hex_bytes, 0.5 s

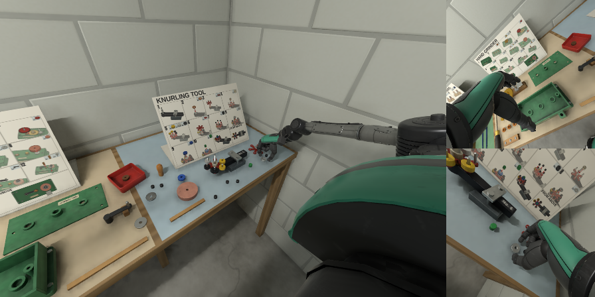R 213 493 596, 0 100 -1, -71 0 70, 18, tips 15 24 124, 15 70 125, 7 44 74, -10 40 66, -22 39 60. L -458 266 74, 0 100 0, 61 0 -79, 96, tips 15 12 123, 21 -106 124, 4 -106 125, -13 -107 122, -28 -104 102. Base. Head -38 34. Camera 1368, 3 61 79, 100 -4 0

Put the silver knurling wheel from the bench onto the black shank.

7FF80A85F800800800EB18028297FF80180B7F67F48007FF7F47FE80780A800800800800800800800800000800800800800800800800800800800800800800800800800800800800800
